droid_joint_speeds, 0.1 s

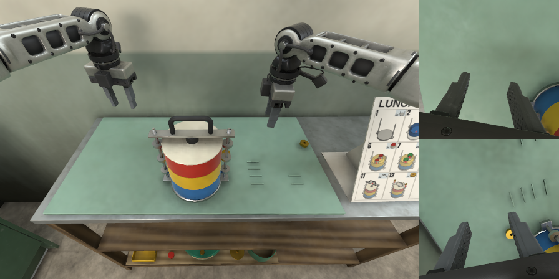R joints 86 30 -87 72 -94 90 -41, 547 -181 174, 0 0 -100, -99 13 0, 50. L joints 93 30 -96 54 -85 88 13, 589 261 194, 0 0 -100, -17 -98 0, 50. Torso joints 464. Base. Head 0 46. Camera 120 0 518, 69 0 -72, 0 -100 0

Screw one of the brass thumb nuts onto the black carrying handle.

[-0.23, -0.36, -0.10, -0.02, -0.15, -0.25, 0.04, 0.55, 0.00, 0.00, 0.00, 0.01, 0.00, 0.00, 0.01, 0.54, 0.000, 0.000, 0.000, 0.00, 0.00, 0.00]
